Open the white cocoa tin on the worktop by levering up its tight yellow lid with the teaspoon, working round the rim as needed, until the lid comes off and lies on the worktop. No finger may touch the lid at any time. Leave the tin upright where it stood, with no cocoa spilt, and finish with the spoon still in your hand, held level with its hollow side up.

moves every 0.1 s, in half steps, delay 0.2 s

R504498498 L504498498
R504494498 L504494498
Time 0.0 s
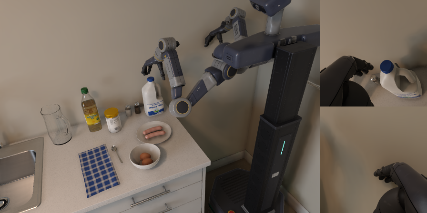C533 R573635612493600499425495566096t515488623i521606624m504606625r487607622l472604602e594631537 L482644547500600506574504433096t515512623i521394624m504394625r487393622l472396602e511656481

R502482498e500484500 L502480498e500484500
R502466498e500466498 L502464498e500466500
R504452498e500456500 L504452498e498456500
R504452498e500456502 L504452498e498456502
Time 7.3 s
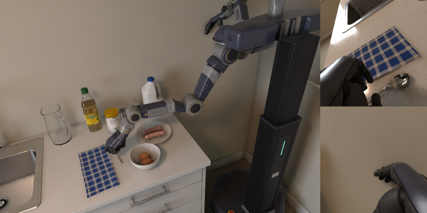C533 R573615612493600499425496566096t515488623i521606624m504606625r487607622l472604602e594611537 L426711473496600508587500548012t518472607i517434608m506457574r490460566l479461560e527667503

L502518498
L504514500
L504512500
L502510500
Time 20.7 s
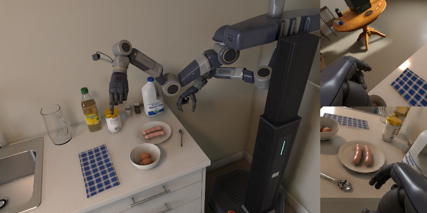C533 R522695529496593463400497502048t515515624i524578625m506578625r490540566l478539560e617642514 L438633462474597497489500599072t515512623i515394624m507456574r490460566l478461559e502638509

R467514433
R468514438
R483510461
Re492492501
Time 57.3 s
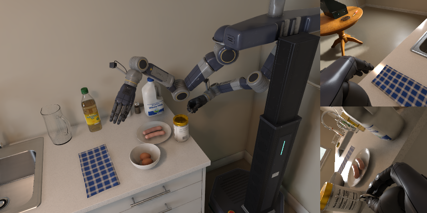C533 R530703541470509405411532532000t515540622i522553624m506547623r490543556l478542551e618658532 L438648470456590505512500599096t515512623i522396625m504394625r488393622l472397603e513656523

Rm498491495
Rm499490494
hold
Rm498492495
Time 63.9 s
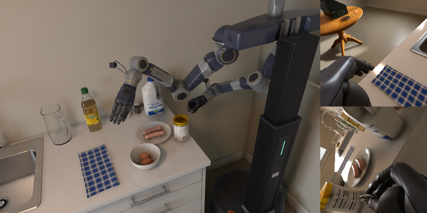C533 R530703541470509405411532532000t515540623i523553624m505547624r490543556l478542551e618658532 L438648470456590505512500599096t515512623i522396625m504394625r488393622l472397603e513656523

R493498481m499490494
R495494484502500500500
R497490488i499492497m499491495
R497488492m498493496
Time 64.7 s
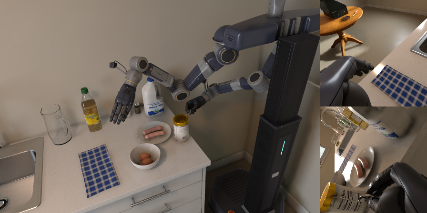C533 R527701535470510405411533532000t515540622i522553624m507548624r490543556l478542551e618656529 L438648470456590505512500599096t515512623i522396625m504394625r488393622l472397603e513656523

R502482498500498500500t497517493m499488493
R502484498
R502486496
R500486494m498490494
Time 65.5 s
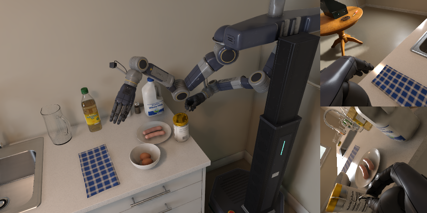C533 R527695534470510405411533531000t515540623i523552624m508548625r490543556l478542551e618654525 L438648470456590505512500599096t515512623i522396625m504394625r488393622l472397603e513656523

R499490490m497490494
R497490488t498517493m499487492
R497490488
R497490490i499493498m497490494
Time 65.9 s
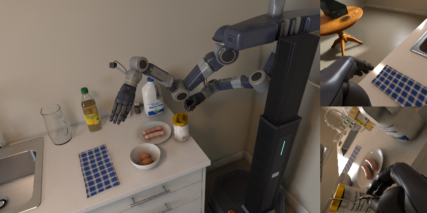C533 R526693532470510405411533531000t514540622i523553624m505549625r490543556l478542551e618653524 L438648470456590505512500599096t515512623i522396625m504394625r488393622l472397603e513656523

R499490490m498489493
R499490488i498493497m499488492
R497490488m499487491
R497490488
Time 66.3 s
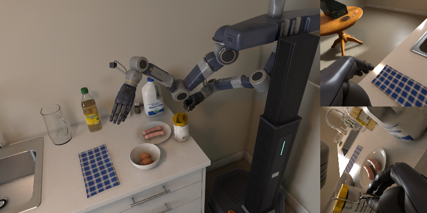C533 R524691530470510405411533531000t514540623i523553624m505548625r490543556l478542551e618652522 L438648470456590505512500599096t515512623i522396625m504394625r488393622l472397603e513656523

R497490488
R499492492m499488492
hold
hold
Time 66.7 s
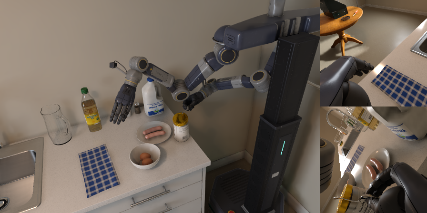C533 R523689527470510405411533531000t515540623i522553624m506548624r490543556l478542551e618651521 L438648470456590505512500599096t515512623i522396625m504394625r488393622l472397603e513656523

hold
Rm499487492
hold
hold
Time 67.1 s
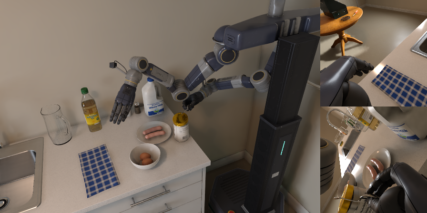C533 R523689527470510405411533531000t514540623i522553624m505548624r490543556l478542551e618650521 L438648470456590505512500599096t515512623i522396625m504394625r488393622l472397603e513656523

Rm498489493
hold
hold
hold
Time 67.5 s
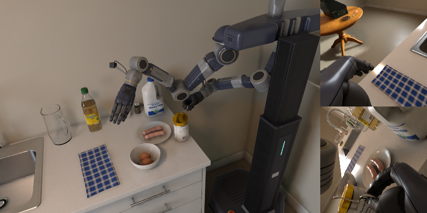C533 R523689527470510405411533531000t515540623i522553624m507548624r490543556l478542551e618650521 L438648470456590505512500599096t515512623i522396625m504394625r488393622l472397603e513656523

Ri500494497
hold
hold
hold
hold
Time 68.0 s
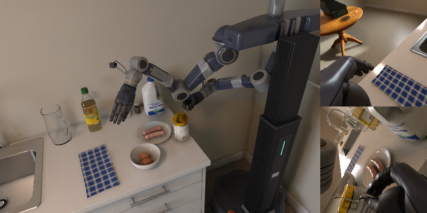C533 R523689527470510405411533531000t515540623i523553624m507548624r490543556l478542551e618650521 L438648470456590505512500599096t515512623i522396625m504394625r488393622l472397603e513656523

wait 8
Rt499517492m497488492
hold
hold
hold
hold
hold
hold
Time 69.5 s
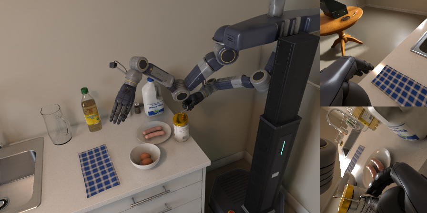C533 R523689527470510405411533531000t516540622i523553624m507548624r490543556l478542551e618650521 L438648470456590505512500599096t515512623i522396625m504394625r488393622l472397603e513656523

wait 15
Rt499517493i499495498m497487491
hold
hold
hold
hold
hold
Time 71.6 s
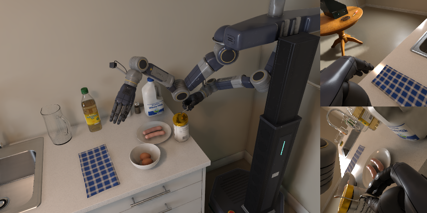C533 R523689527470510405411533531000t516540622i523553624m506547624r490543556l478542551e618650521 L438648470456590505512500599096t515512623i522396625m504394625r488393622l472397603e513656523

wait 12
R509500515500500498500
R516504529498502496500
R520504535498502496500
R518504535498500496500
R514508533498498496500
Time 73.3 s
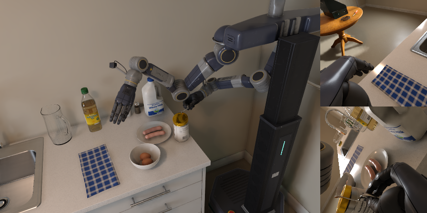C533 R524689529470510405411534531000t516540622i523553624m506547623r490543556l478542551e618651522 L438648470456590505512500599096t515512623i522396625m504394625r488393622l472397603e513656523

R510510529498496498500
R504514522500492498500
R501518518500490498500
R497520512500492500500
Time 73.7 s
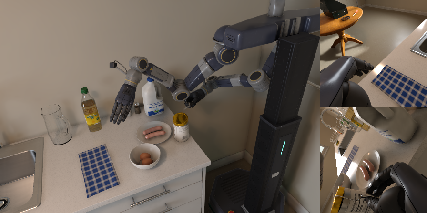C533 R527691537472509405412537530000t516540622i523553624m506547623r490543556l478542551e616653526 L438648470456590505512500599096t515512623i522396625m504394625r488393622l472397603e513656523

R497520508500494500500
R498522502
R500520496
R501510490
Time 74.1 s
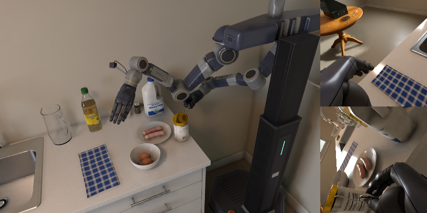C533 R526696541478509403411538524000t516540622i523553624m506547623r490543556l478542551e613654534 L438648470456590505512500599096t515512623i522396625m504394625r488393622l472397603e513656523

R499500488
R497494488
R497494488
R499494488
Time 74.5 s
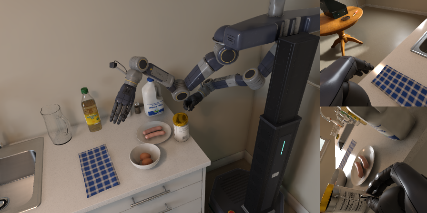C533 R525698539478509403411538524000t516540622i523553624m506547623r490543556l478542551e613654535 L438648470456590505512500599096t515512623i522396625m504394625r488393622l472397603e513656523

R499494490
R499494490
R501492490
R501492490
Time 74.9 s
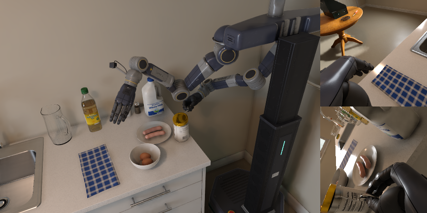C533 R524697537478509403411538524000t516540622i523553624m506547623r490543556l478542551e613654534 L438648470456590505512500599096t515512623i522396625m504394625r488393622l472397603e513656523

R499492490
R499490490
R499490490
R499490490
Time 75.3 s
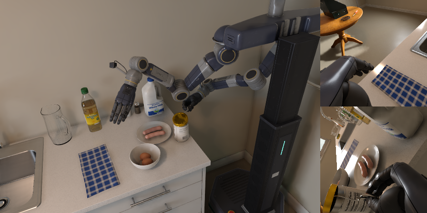C533 R524696535478509403411538524000t516540622i523553624m506547623r490543556l478542551e614653532 L438648470456590505512500599096t515512623i522396625m504394625r488393622l472397603e513656523

R499490492
R501488490500498502500e494490496
R501488490
R499490490500500500500
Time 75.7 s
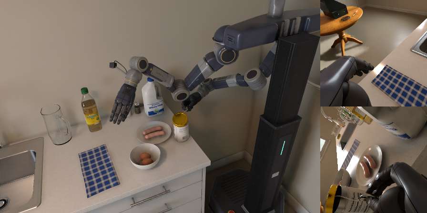C533 R523694533478509403411538524000t516540622i523553624m506547623r490543556l478542551e614653531 L438648470456590505512500599096t515512623i522396625m504394625r488393622l472397603e513656523

R499490490
R499488488
R499488488
R499488488
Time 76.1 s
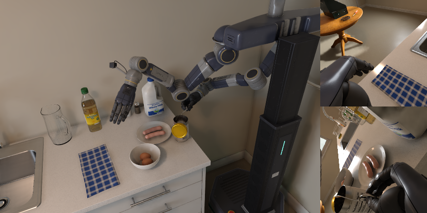C533 R522692531478509403410538524000t516540622i523553624m506547623r490543556l478542551e613651529 L438648470456590505512500599096t515512623i522396625m504394625r488393622l472397603e513656523

R499488488
R499490488
R499490488
R499490488
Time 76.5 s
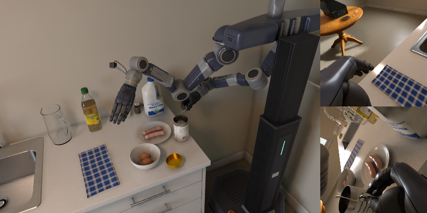C533 R521690529478509403410538524000t516540622i523553624m506547623r490543556l478542551e613650527 L438648470456590505512500599096t515512623i522396625m504394625r488393622l472397603e513656523

R497490488
R499494492
hold
hold
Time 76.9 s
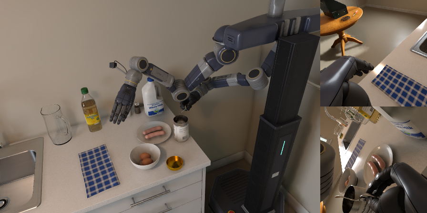C533 R520688526478509403411538524000t516540622i523553624m506547623r490543556l478542551e614649526 L438648470456590505512500599096t515512623i522396625m504394625r488393622l472397603e513656523

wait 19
Rt498517493i498494498
hold
hold
hold
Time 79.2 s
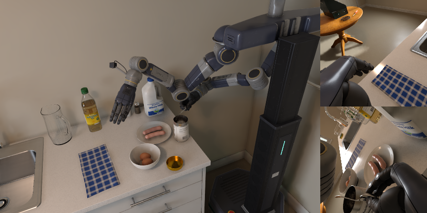C533 R520688526478509403410538524000t516540622i523554624m506547623r490543556l478542551e614649526 L438648470456590505512500599096t515512623i522396625m504394625r488393622l472397603e513656523

hold
hold
hold
hold
hold
hold
hold
hold
hold
hold
hold
hold
hold
hold
hold
Rt497517493m498488492
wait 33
Rt496517493i500494498m498488493
hold
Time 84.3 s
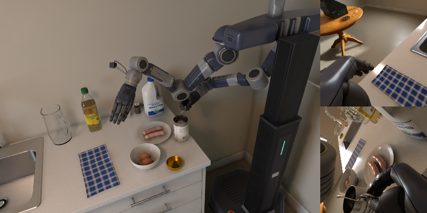C533 R520688526478509403410538524000t515540623i522554624m506547623r490543556l478542551e614649526 L438648470456590505512500599096t515512623i522396625m504394625r488393622l472397603e513656523

hold
hold
hold
hold
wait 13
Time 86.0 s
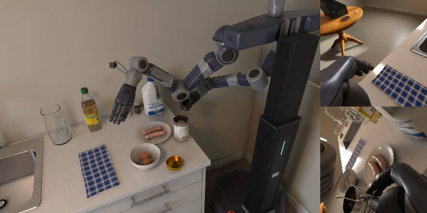C533 R520688526478509403410538524000t515540623i523554625m506548624r490543556l478542551e614649526 L438648470456590505512500599096t515512623i522396625m504394625r488393622l472397603e513656523

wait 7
R514504525502500506500
R524510552501500510500
R530516564501500510500
R530520562501498508500
R532524560500500506500t497517492
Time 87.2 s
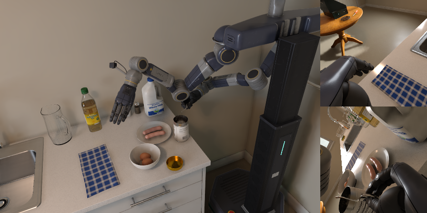C533 R522689532478509403409534524000t515540623i523553625m506548624r490543556l478542551e614651528 L438648470456590505512500599096t515512623i522396625m504394625r488393622l472397603e513656523

R534526557498502502500
R539526551496502496500e498510530
R541524545495502490500
R545522539491504483500
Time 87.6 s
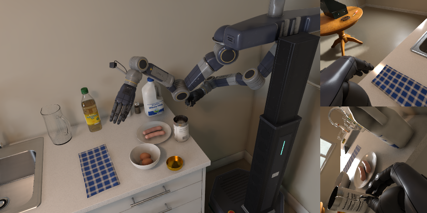C533 R529694545477508403408531524000t515540623i523554625m506548624r490543556l478542551e614655536 L438648470456590505512500599096t515512623i522396625m504394625r488393622l472397603e513656523

R548522531489506479500
R550516524488508475500
R555514518484508471500 L510500499500502502500
R557512514484508469500 L546510501504512506500
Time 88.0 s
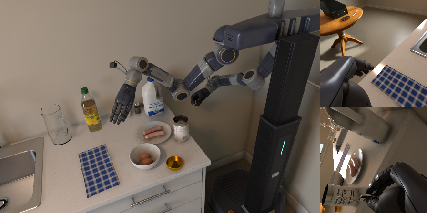C533 R539700555474504404414545525000t515540622i523553625m506548624r490543556l478542551e615658539 L438648470456590505512500599096t515512623i522396625m504394625r488393622l472397603e513656523

R557510512484508469500 L586520504507522513500
R557508512484508469500t498519492i498493497m498487491e507502490 L604522503509526517500
R557510514484508469500t498522490i498491496m498485490e502500494 L606522503509528517500
R557510514484508469500t498518492i498493497m498487491 L604524503509528515500
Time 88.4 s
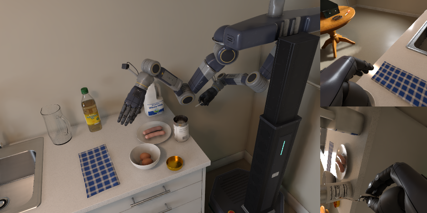C533 R551703559468500405430567524000t515540622i523553625m506548624r490543556l478542551e619660536 L450651471451586513523498597096t515512623i522396625m504394625r488393622l472397603e520663523

R555512514484508469500t497517493i499494497 L602524503509528515500
R555512514484508469500t498518492i499493497 L602524505509528515500
R557510514484508469500t497517492m498488492 L602524505509528515500
R557508514484508471500i499494497 L602524505509528515500
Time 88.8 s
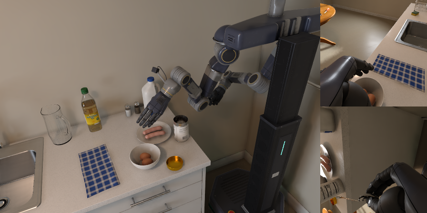C533 R563705562460497408450585518000t515540623i522554624m506547623r490543556l478542551e620661535 L473656473446579530543496590096t515512623i522396625m504394625r488393622l472397603e538675522

R557510514484508471500t497517493 L600524505509530517500
R557510514484508469500 L596524505511530517500
R555510514484508469500 L590528506511528515500
R555510514484508469500 L578536507511526515500
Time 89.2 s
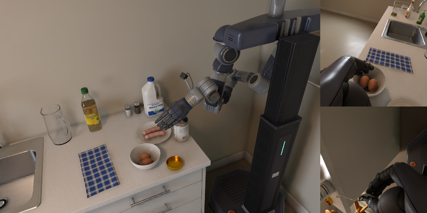C533 R574707565454496411470595511000t515540622i523553624m507547624r490543556l478542551e622663535 L492661474445571544560497580096t515512623i522396625m504394625r488393622l472397603e557681521

R555512516484508469500e462476523 L568542509513526515500
R555510516484508469500e421442541 L557548510513524515500
R549506511484508473500t498521490i499492497m497487491e429442547 L545556511515524513500
R532504506489504483500t499524489i499491497m497486491e464468532 L531562512515524511500
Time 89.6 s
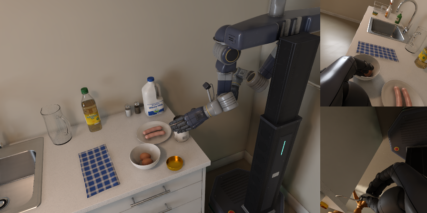C533 R587710570446498416498600499000t516540623i523554624m507547624r490543556l478542551e619662539 L512670477449559562577499564096t515512623i522396625m504394625r488393622l472397603e571681524

Rt499527486i498489496m497484489 L523566512515522511500
Rt498523489i498491496m497485490 L519572511517522511500
R500498498502498500500t497517492i498494497m498488492 L517568509515520509500
Rt497516493 L510540507510512505500
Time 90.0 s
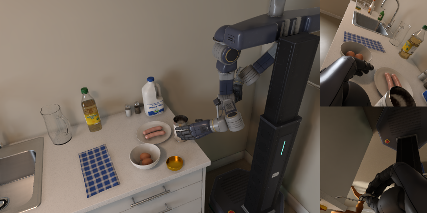C533 R592711571443498418508599492000t516541622i523553624m506547624r490543556l478542551e610654546 L519684480456547577587500550096t515512623i522396625m504394625r488393622l472397603e576681526

hold
R502500500 L502500500
hold
hold
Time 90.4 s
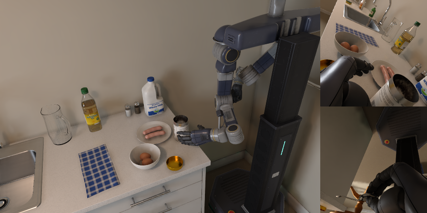C533 R592711571444499417509599493000t516540623i522554624m506547624r490543556l478542551e610654545 L520691482460540583590500543096t515512623i522396625m504394625r488393622l472397603e572681525

hold
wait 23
Rt496517492i500494498
hold
hold
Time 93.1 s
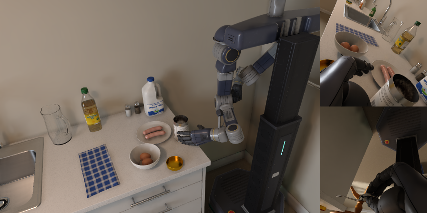C533 R592711571444499417509599493000t516540623i522554624m506547624r490543556l478542551e610654545 L520691482460540582590500543096t515512623i522396625m504394625r488393622l472397603e572681524

hold
hold
hold
hold
hold
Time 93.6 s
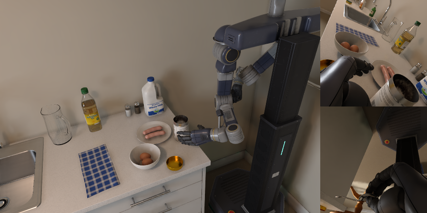C533 R592711571444499417509599493000t516540622i523554624m506547624r490543556l478542551e610654545 L520691482460540582590500543096t515512623i522396625m504394625r488393622l472397603e572681524

hold
hold
hold
hold
hold
hold
hold
hold
hold
hold
hold
hold
hold
hold
hold
hold
hold
hold
hold
hold
hold
hold
hold
Ri498493497m498488493
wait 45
Rt497517493i499494498m498487492
hold
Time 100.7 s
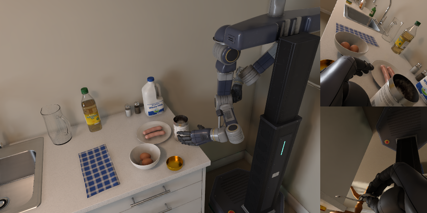C533 R592711571444499417509599493000t515540622i523554624m507548624r490543556l478542551e610654545 L520691482460540582590500543096t515512623i522396625m504394625r488393622l472397603e572681524

hold
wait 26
Rt496517492i499493497m499488492
hold
hold
